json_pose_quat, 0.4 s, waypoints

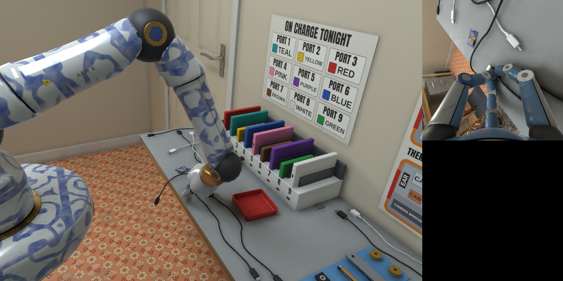R 517 136 797, -1 71 -71, 0 -71 -71, 5, tips 0 -2 143, 14 5 145, -14 5 145. Base. Camera 198 -558 1367, 42 77 -47, 89 -46 4
{"arm": {"position": [0.517, 0.136, 0.797], "rotation": [0.383, -0.924, -0.004, 0.003], "gripper": 0.005, "thumb": [0.000, -0.002, 0.143], "index": [0.014, 0.005, 0.145], "middle": [-0.014, 0.005, 0.145]}, "base": [0.000, 0.000, 0.000]}

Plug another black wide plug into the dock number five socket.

{"arm": {"position": [0.517, 0.137, 0.840], "gripper": 0.000, "thumb": [0.000, -0.001, 0.143], "index": [0.005, 0.004, 0.142], "middle": [-0.005, 0.003, 0.142]}}
